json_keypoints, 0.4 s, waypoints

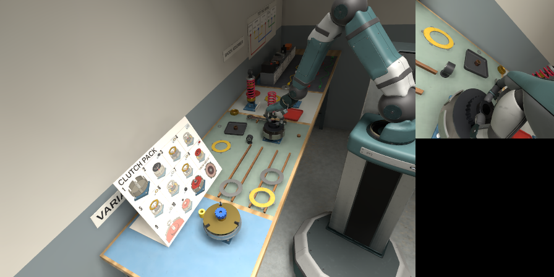R 0 -472 85, -4 1 -100, -11 -99 0, 14, tips 17 26 108, 17 66 108, 6 45 63. Base. Camera 947 62 809, -55 -60 -59, -66 74 -13
{"arm": {"points": [4.0, -472.5, 205.2, 1.6, -454.7, 85.4, -2.1, -488.8, 85.3], "thumb": [17.2, 26.0, 107.7], "index": [17.3, 65.8, 108.4], "middle": [6.2, 44.9, 62.6]}, "base": [0.0, 0.0, 0.000]}

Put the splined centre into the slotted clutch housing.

{"arm": {"points": [3.5, -472.8, 195.3, 0.2, -462.1, 75.4, -1.9, -482.0, 75.4], "thumb": [17.6, 43.0, 99.6], "index": [21.3, 49.1, 99.0], "middle": [6.2, 44.9, 62.4]}, "base": [-0.1, 0.0, 0.000]}
